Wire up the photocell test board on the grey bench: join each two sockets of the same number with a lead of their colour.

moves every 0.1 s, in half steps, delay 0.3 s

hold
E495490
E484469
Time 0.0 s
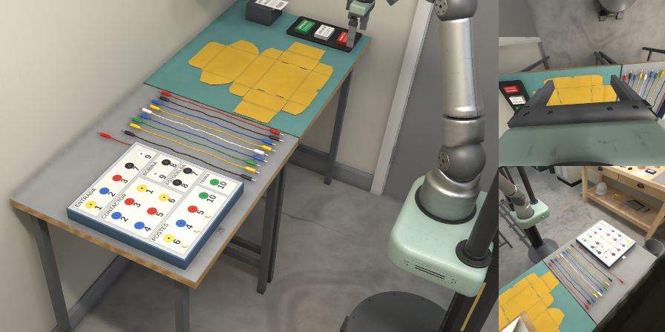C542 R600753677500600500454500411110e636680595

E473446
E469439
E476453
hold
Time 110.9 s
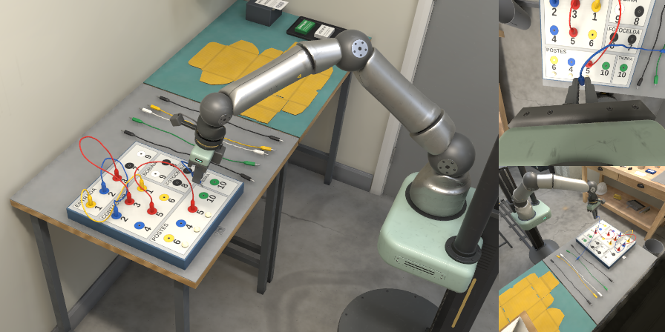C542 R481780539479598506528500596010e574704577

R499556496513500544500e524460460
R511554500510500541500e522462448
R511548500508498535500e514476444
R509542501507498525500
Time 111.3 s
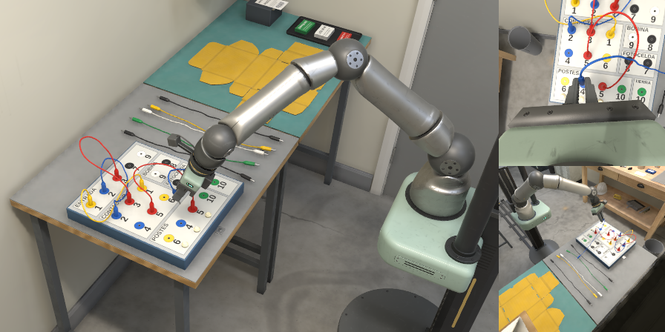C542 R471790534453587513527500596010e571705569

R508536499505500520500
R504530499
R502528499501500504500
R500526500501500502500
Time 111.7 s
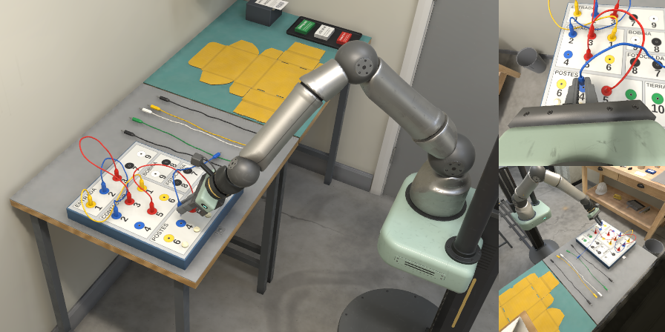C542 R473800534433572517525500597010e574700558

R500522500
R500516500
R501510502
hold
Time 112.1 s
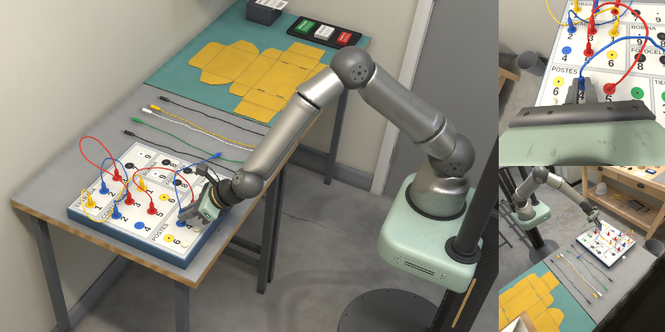C542 R473806534431570518525500597010e571703556

R502502499
hold
hold
R502512499499500496500
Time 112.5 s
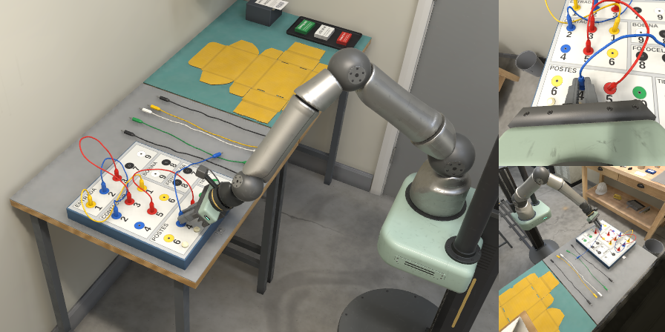C542 R473808534430569518525500597010e570704556

R504522499
R506528498499500496500
R506528498
R506524498
hold
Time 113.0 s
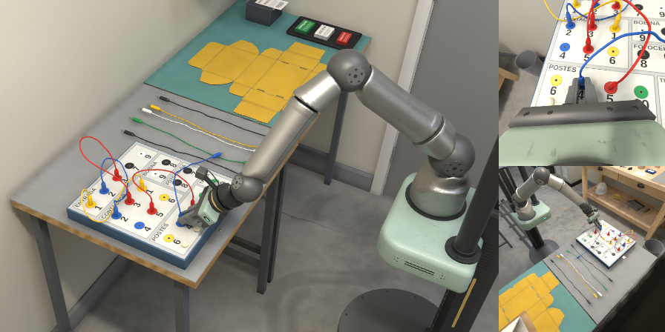C542 R473810534431570518526500597010e569705556

hold
R502510499501500496500
R500500500501500497500
R500498500
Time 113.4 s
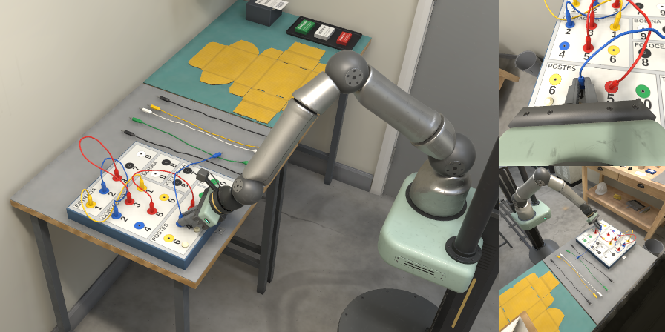C542 R473811534430569518526501597010e569706556

hold
hold
R500496500500500500510
hold
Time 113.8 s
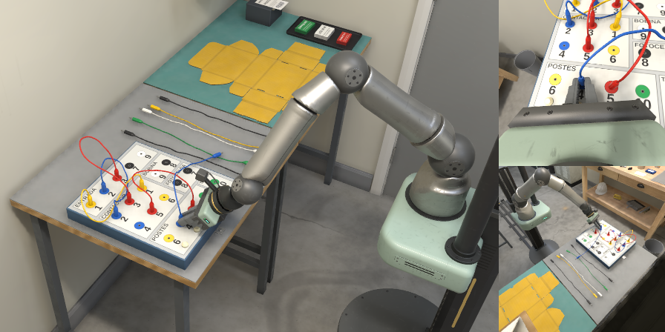C542 R473811534431569519526500597010e569706556

R500498500
hold
R504498499
R510490499
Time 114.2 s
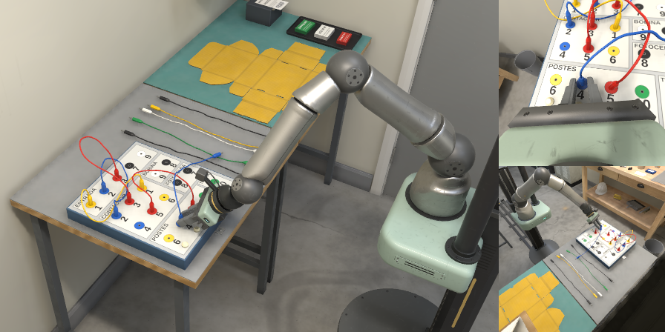C542 R473810534430569519526500597020e569705556

R521476495
R535460492499498498500
R546442486498496494500
R552428484495492487500
R550424487495490480500
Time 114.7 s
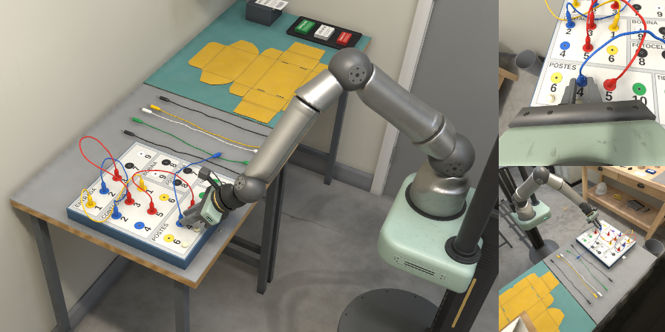C542 R476808534431569519526500597020e571703556

R543430496497488478500
R530452507498484475500
R514478521496482472500
R503498533498478469500
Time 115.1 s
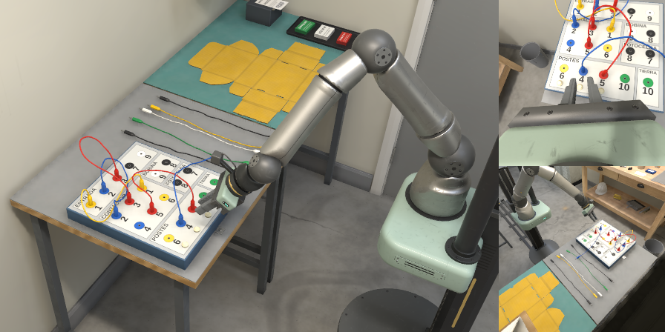C542 R486793531436576513521500598020e584690557

R498506543499474466500
R497508558500470464500
R493510572501462461500
R492512585504454463500
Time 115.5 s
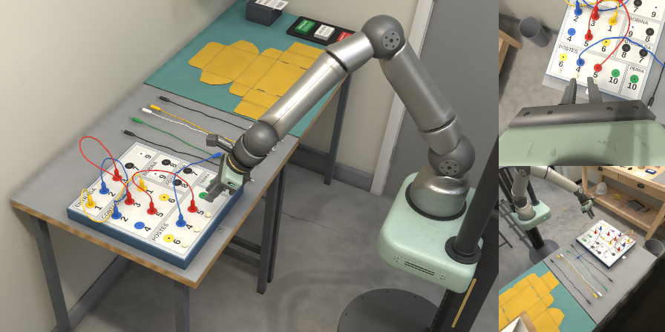C542 R491787535452587504507499600020e587689569

R489512597506450468500
R488512606508446474500
R486512611512444479500
R482512612513444483500
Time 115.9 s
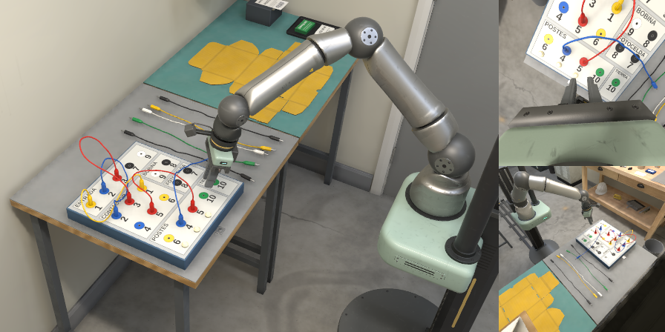C542 R490789550478597496479500598020e581702588

R482510612513444483500
R483512616519444481500
R483512616527444480500
R486516606533448480500
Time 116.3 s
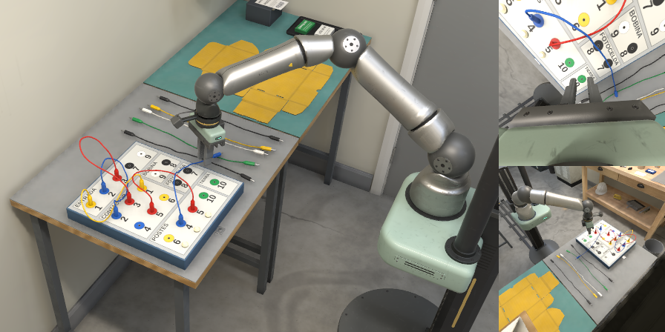C542 R486791574497600498441500581020e575716597

R491526590533456480500
R494528563527470486500
R499524532517484494500
R500518513508492499500
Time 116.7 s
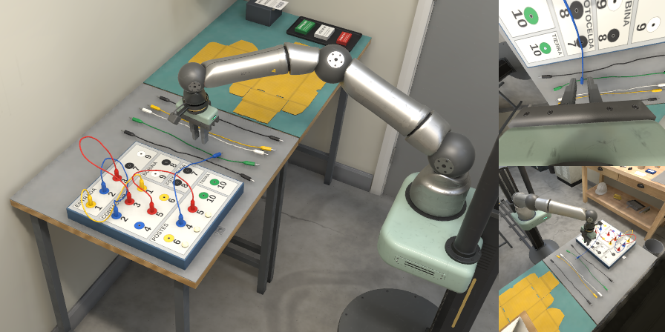C542 R483794599509598517414500551020e568727595

R499510504504496499500
R501504502
hold
hold
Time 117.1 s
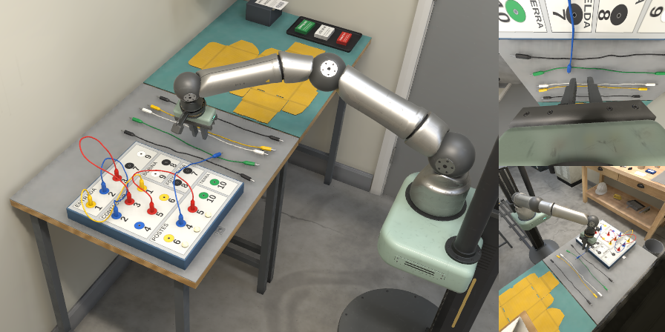C542 R483799608512594531407500537020e565731593

hold
R506510500502506499500
R516522503504512499500
R530540508508522497500
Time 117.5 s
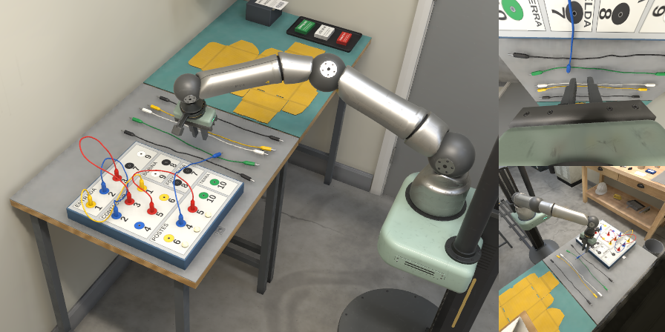C542 R483800608513594532407500537020e565731593

R543554513509532497500
R543560513509532495500
R537558510507526495500
R526552508503516497500
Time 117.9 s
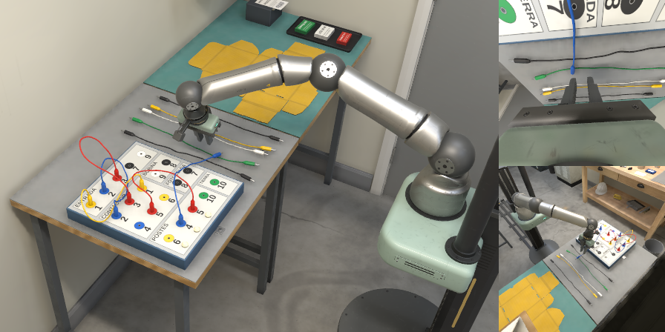C542 R488806610518592534412500548020e565731594

R515540507501508497500
R506526506
R503516503
hold
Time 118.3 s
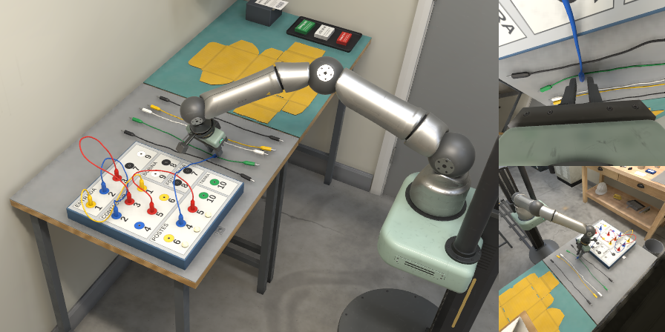C542 R495818612527590534422500562020e565735597

R500502500
R497500499500500500479
hold
R500500500
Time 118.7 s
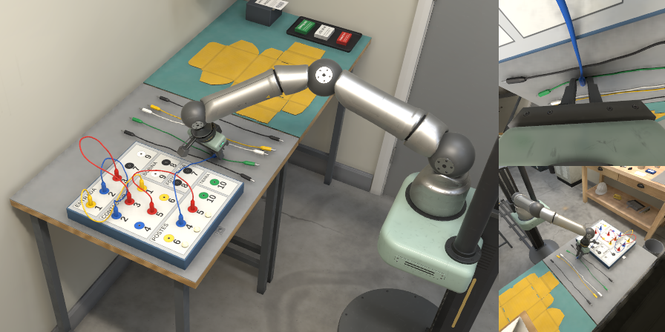C542 R496821612527590534422500563020e565737597

hold
hold
hold
R498488494499502503500
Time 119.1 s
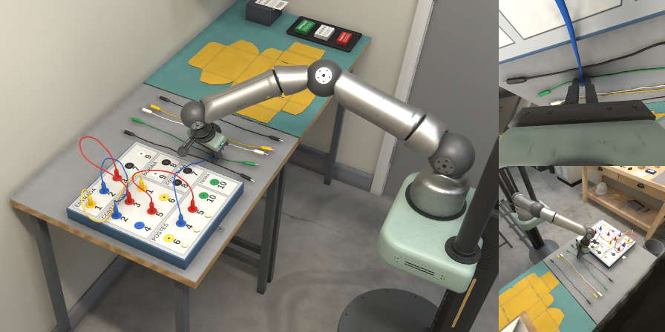C542 R496821612527590534422500563011e564738597

R494472489497504503500
R488450477495508504500
R480434460492516507500
R471428440488526513500
R462430426485536518500
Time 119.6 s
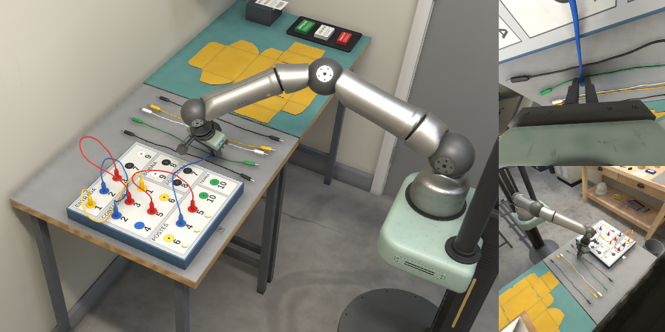C542 R495818611526591532423500564011e565736597

R456434416484542520500
R453436413484544522500
R450438410485542524500
R447444408486542528500
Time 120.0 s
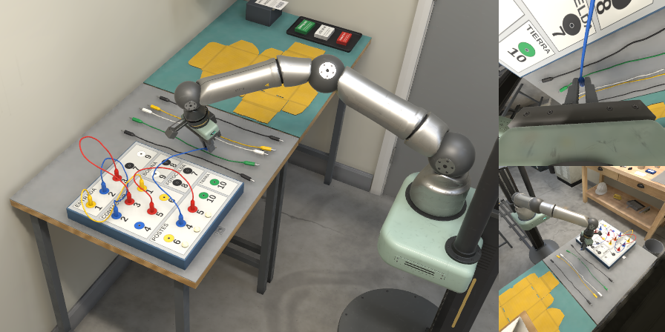C542 R489803599523595520437499577011e564732593

R442460406488540532500
R437474403490536533500
R432484401494534536500
R432488401494534538500
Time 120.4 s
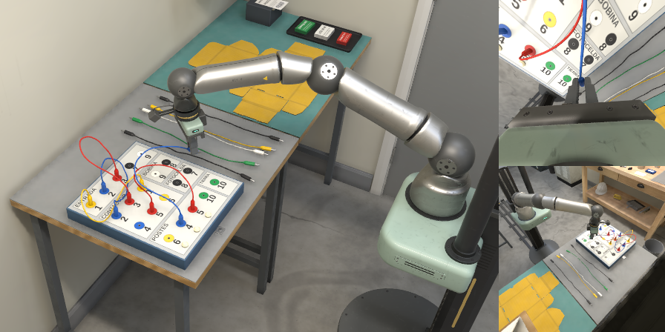C542 R478790579508600503465500594011e563727586

R432488403497534539500
R430490403499532540500
R432490407503532539500
R439494415505530539500
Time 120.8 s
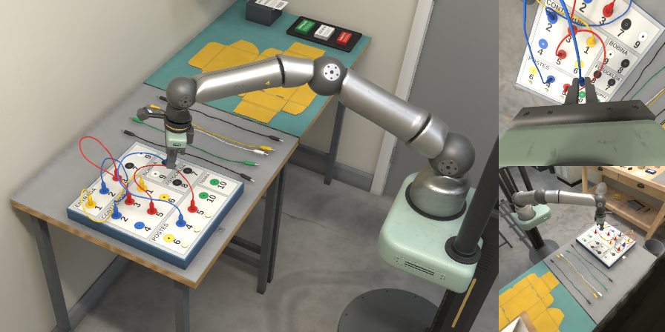C542 R463785558482598499492500600011e562724578

R455516433506524536500
R473538459507516533500
R490560482507510533500
R502572495508504529500e510478469
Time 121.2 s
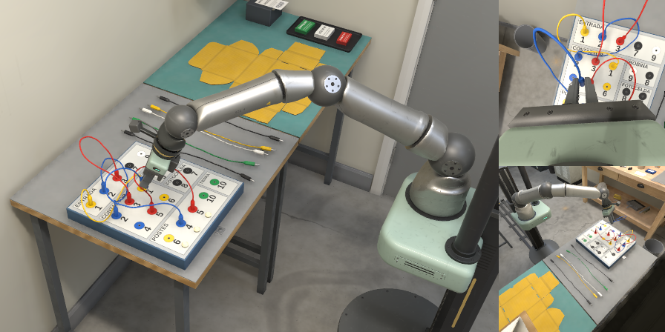C542 R448783537455589508517500599011e560722563

R506566500505502521500
R504554501503502516500
R503542501
R502532499501500504500
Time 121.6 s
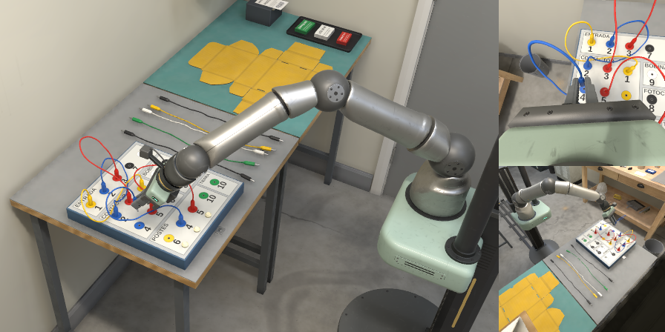C542 R445795531436575517525500597011e560719555

R500526500
R500522500
R500514500
R502510499
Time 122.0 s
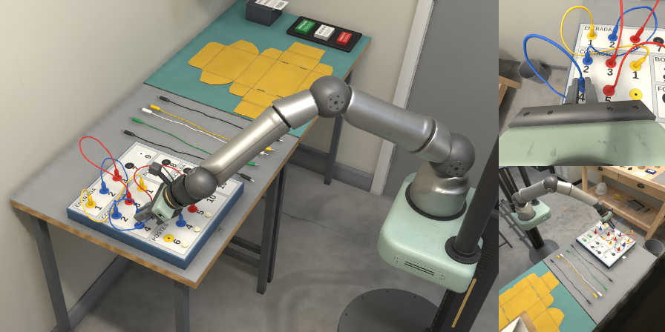C542 R446805531431570518526500597011e560720551

hold
hold
hold
R502514499499500496500
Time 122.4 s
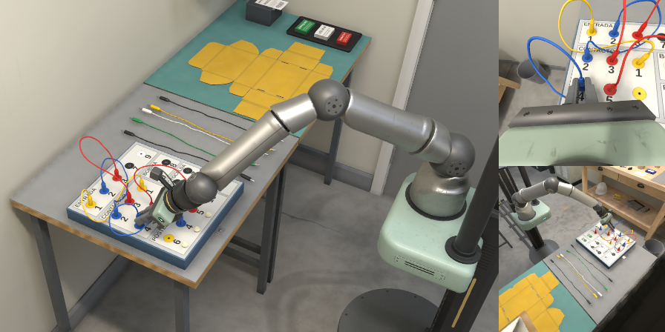C542 R446808531430569519526500597011e559721550

R504524499498500494500
R506528498
R506530498
R506526498
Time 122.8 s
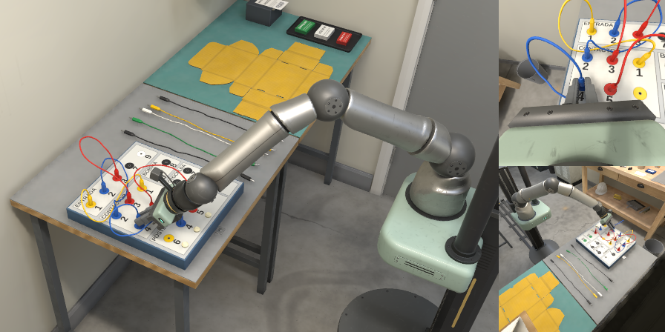C542 R446809531430569519526500597011e559722550

hold
hold
hold
hold
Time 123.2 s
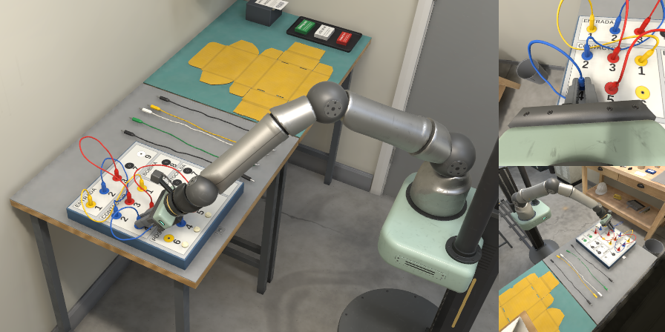C542 R446810532430569519526500597011e559723549

R502512499498500494500
R499500498499500496500
R499496498499500498500
hold
hold
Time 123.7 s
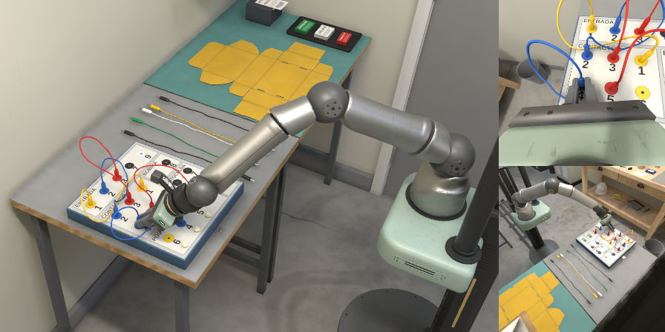C542 R446810532430569519526500597011e559723549

hold
R499496498500500500510
R499496498500500500509
R501500502
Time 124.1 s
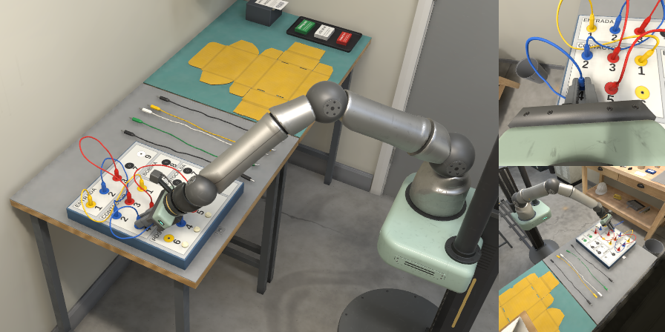C542 R446810532431570519526500597011e559723550

hold
R504496501
R512490498
R523476494
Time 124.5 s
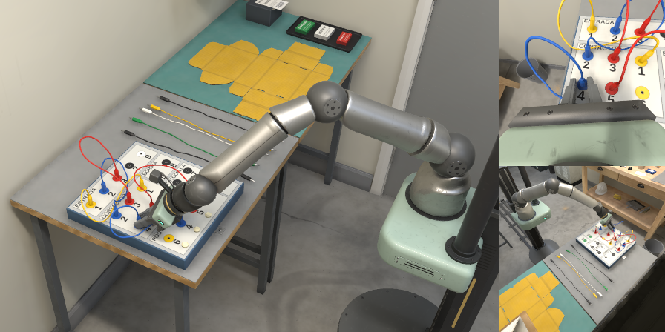C542 R446810531431570519526500597020e559723550

R537458489
R547438488499500496500
R553422488497500492500
R554422498496500489500
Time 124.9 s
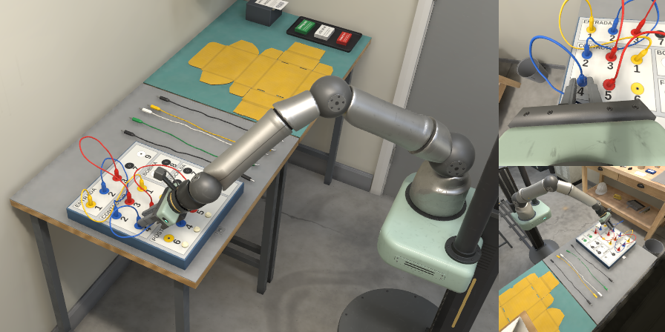C542 R450806530431570519526500597020e560719550

R558434514497500484500
R561458542495500480500
R565488571493498475500
R566508591491498469500
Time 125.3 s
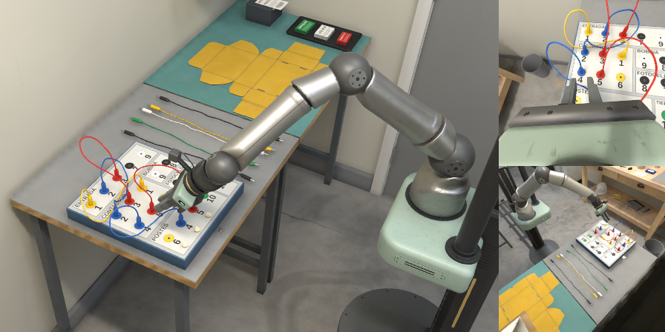C542 R461790529435574517526500597020e570705553

R565514600491500469500
R566514600491500469500
R566516600493498468500
R566516600493498468500
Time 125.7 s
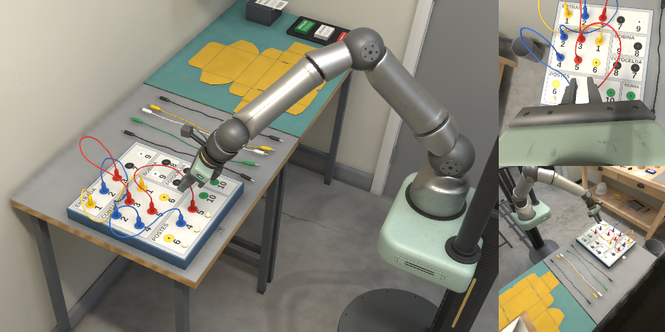C542 R475787545450586513525500597020e578696567

R566516600491500469500
R569514601491500467500
R566512600491498469500
R566512600493500468500
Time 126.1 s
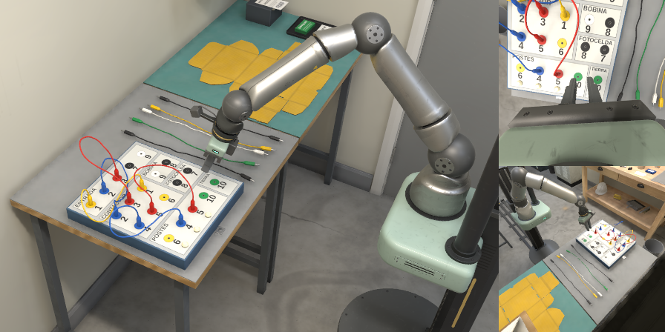C542 R490790567471595508524500597020e585696584

R568514599493500468500
R568512597493500468500
R568510597494498470500
R566510598494498470500
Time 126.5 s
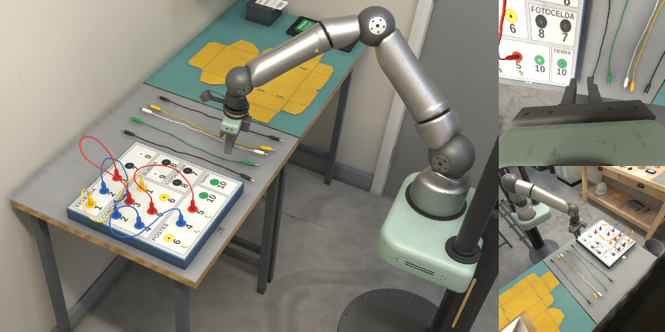C542 R505793589494600502524500597020e591699598

R566512600493500468500
R562518586494500470500
R554528564494500477500
R540532541497500484500
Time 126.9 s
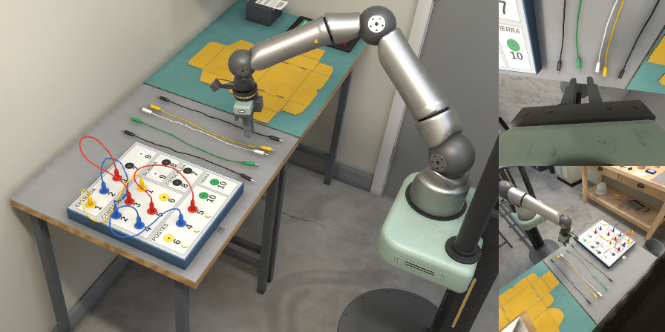C542 R520796611517599496523500597020e595704608

R523528517499500490500
R510518503
R504510499501500497500
R502504499
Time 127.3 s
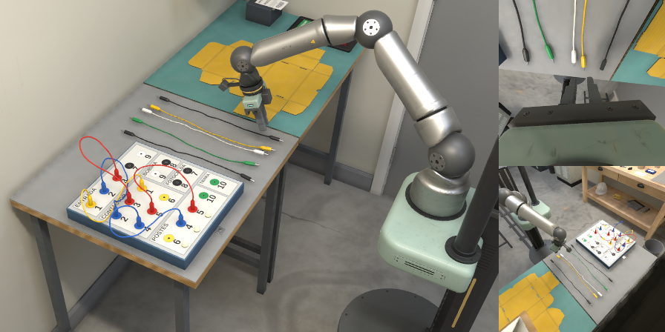C542 R531801623532594492523501597020e595711615

hold
hold
R500508500497500492500
R501520502496500482500
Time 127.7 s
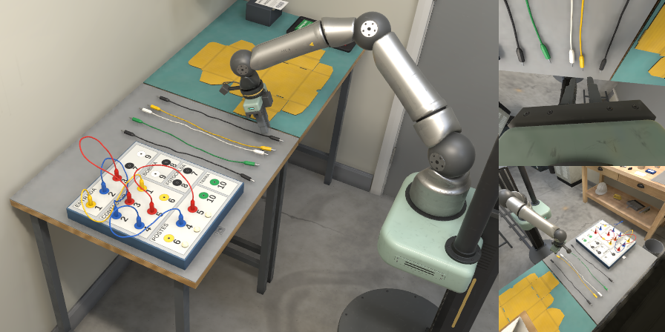C542 R532803623534594492523500597020e594712615

R499536503493502468500
R501546504490502459500
R501550502490502459500
R504546501492502465500
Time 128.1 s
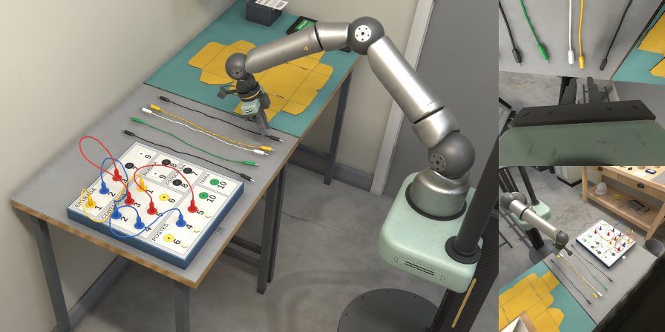C542 R532806623542590490523500597020e591716616

R508542499495502479500
R510536499499500490500
R510524499501500496500
R506516498499500498500
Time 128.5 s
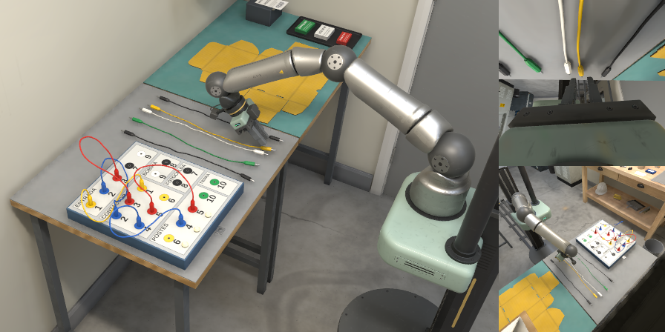C542 R532817623565574483525500597020e576737614

R503508501
R500504500500500500480
hold
hold
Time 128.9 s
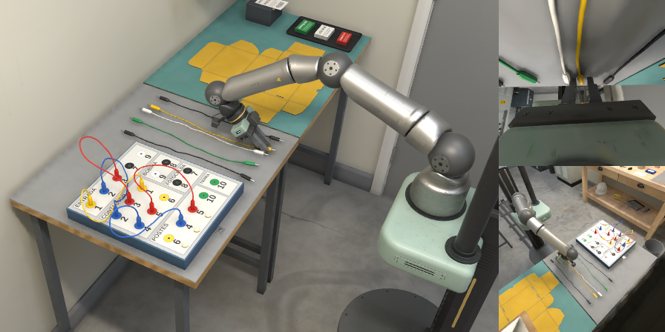C542 R534822623567572482525500597020e575742614

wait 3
R503488497
R505474490
R508454480501500504500
R512440468502500506500
